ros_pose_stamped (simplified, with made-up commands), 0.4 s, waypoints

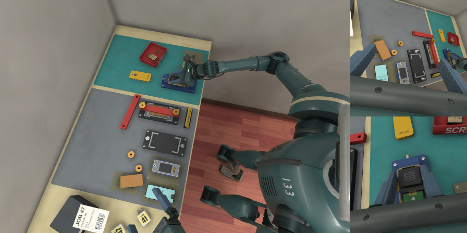R 605 -274 49, 76 18 -62, 23 -97 0, 41. L 430 274 308, 73 -36 -58, -17 -92 36, 110. Base. Camera 393 187 841, 14 -33 -94, -90 -43 2
right_pose: {position: {x: 0.6054, y: -0.2737, z: 0.0493}, orientation: {x: -0.894, y: -0.103, z: -0.432, w: 0.050}}
right_gripper: {position: 0.0409}
left_pose: {position: {x: 0.4295, y: 0.2737, z: 0.3080}, orientation: {x: 0.890, y: -0.001, z: 0.410, w: 0.200}}
left_gripper: {position: 0.1100}
base: {forward: 0.0000, left: 0.0000, turn_left: 0.000}

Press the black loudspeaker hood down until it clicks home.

right_pose: {position: {x: 0.6054, y: -0.2746, z: 0.0601}, orientation: {x: -0.895, y: -0.103, z: -0.432, w: 0.050}}
left_pose: {position: {x: 0.4296, y: 0.2735, z: 0.3079}, orientation: {x: 0.890, y: -0.001, z: 0.410, w: 0.200}}
base: {forward: 0.0000, left: 0.0001, turn_left: 0.000}
